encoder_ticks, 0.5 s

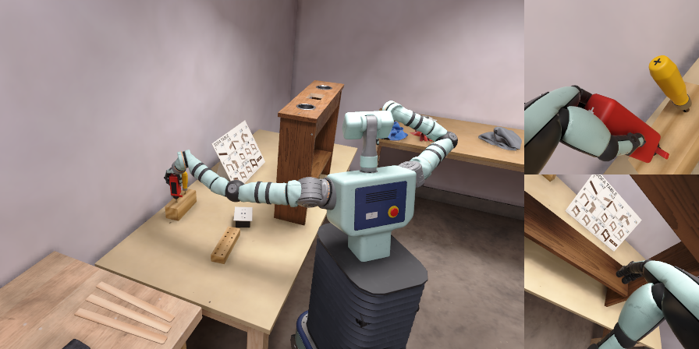R joints 90 93 -35 124 132 -95 57, 441 -224 1092, 1 -3 -100, 85 53 -1, 81, tips 13 -21 98, 18 99 98, 3 100 99. L joints 56 68 6 40 64 -78 29, 588 708 898, 7 -1 -100, -78 -63 -5, 32, tips 30 -16 104, 15 -64 105, 2 -58 104. Torso joints 155. Base. Camera -983 826 1787, 83 -30 -47, -32 -95 4
3072,3110,1645,3463,3552,965,2699,81,13,-21,98,18,99,98,3,100,99,2684,2821,2120,2503,2777,1162,2377,32,30,-16,104,15,-64,105,2,-58,104,155,0,0,2048

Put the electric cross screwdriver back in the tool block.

3072,3110,1645,3463,3551,965,2699,81,12,-22,97,18,99,98,3,100,99,2688,2820,2118,2499,2775,1163,2375,37,30,-14,104,15,-67,105,2,-61,104,155,0,0,2048
